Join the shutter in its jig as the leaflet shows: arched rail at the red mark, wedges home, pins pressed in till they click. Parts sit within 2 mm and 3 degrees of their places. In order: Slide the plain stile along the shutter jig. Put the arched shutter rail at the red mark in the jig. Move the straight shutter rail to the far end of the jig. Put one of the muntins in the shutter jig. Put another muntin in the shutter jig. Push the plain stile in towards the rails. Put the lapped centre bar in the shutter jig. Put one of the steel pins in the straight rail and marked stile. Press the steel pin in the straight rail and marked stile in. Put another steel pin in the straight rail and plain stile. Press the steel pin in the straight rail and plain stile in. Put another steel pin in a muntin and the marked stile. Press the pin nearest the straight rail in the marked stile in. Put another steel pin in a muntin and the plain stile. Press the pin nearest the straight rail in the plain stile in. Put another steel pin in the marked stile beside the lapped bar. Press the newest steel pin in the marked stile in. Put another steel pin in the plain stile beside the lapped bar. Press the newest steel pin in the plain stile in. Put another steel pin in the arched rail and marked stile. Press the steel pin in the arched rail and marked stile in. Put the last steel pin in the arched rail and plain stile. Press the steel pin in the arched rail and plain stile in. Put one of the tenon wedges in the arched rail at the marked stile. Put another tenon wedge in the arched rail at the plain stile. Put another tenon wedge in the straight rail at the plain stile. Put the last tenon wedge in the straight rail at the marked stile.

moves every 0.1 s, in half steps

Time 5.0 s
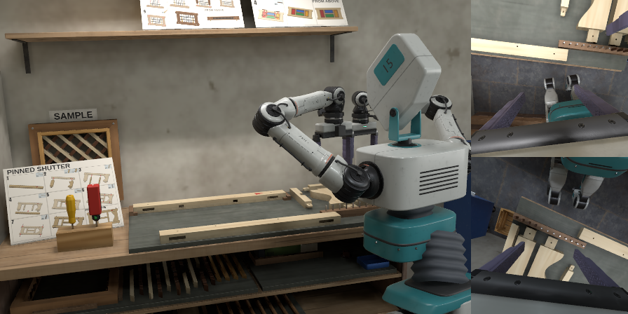C511 R621598711500600500411500453128e695542707 L583590653500600500589500546128e524536609

hold
R500496500 L500496500
R500484500e500484500 L500484500e500484500
R500468500e500466500 L500468500e500466500
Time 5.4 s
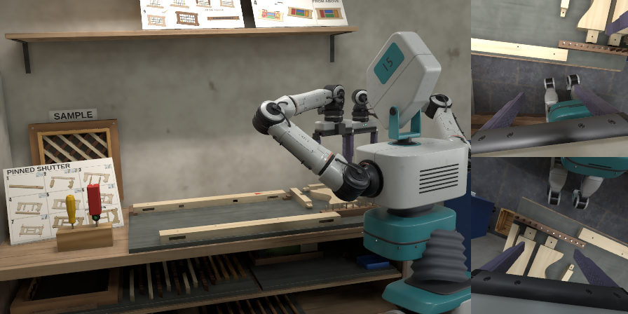C511 R621595711500600500411500454128e695541707 L583587653500600500589500546128e524535609

R500456500e500458500 L500456500e500458500
R500450500e498456499 L500448500e502456501
R500450500e498456499 L500450500e502456501
R500458500e500458500 L500458500e500458500
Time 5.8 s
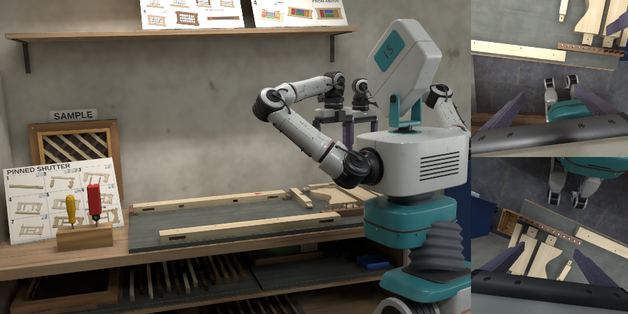C511 R621585711500600500411500453128e695531707 L583577653500600500589500546128e524525609

R500460500e500460500 L500462500e500460500
R500460500e500460500 L500460500e500460500
R500460500e500460500 L500462500e500460500
R500462500e500460500 L500462500e500460500
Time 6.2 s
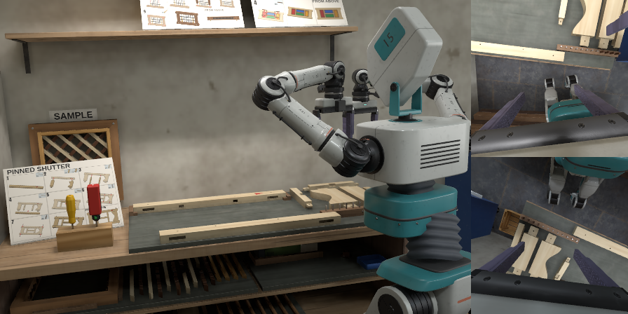C511 R621576711500600500411500453128e695522707 L583568653500600500589500546128e524516609

R500466500e502462501 L500464500e500462500
R500474500e501466503 L500474500e497464501
Re501482503 L500490500
hold
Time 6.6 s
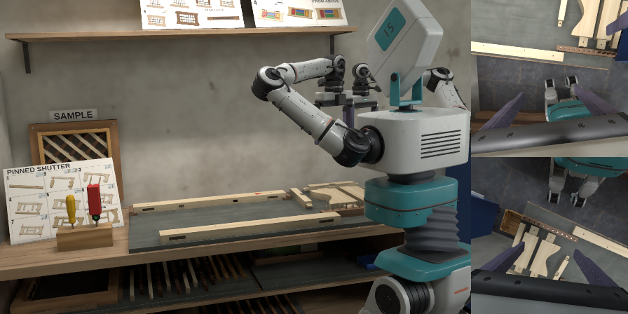C511 R621572711500600500411500453128e695515707 L583564653500600500589500546128e524509609

hold
hold
hold
L489500499500496500500
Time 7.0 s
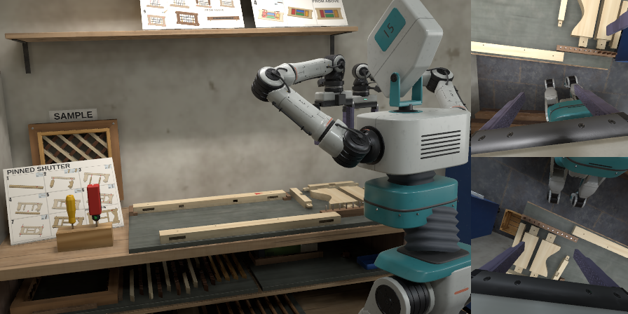C511 R621572711500600500411500454128e695516707 L583564653500600500588500547128e524509609

L477504497500492500500
L453508495500484500500
L432510493500476500500
L410514487500466500500e462534441
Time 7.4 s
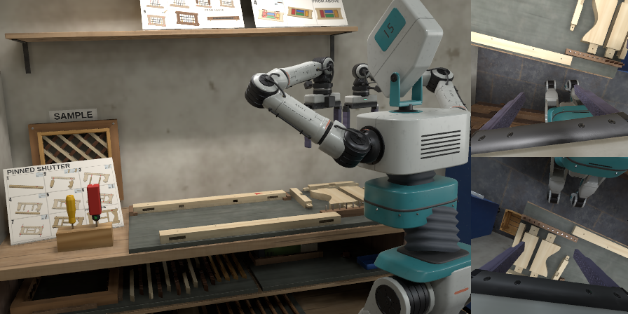C511 R621572711500600500411500454128e695516707 L571566652500600500581500559128e518514603

L395518482500460500500e462540428
L387520476500456500500e464548424
L384520472499454502500e468552424
L385520466499454502500e476554426
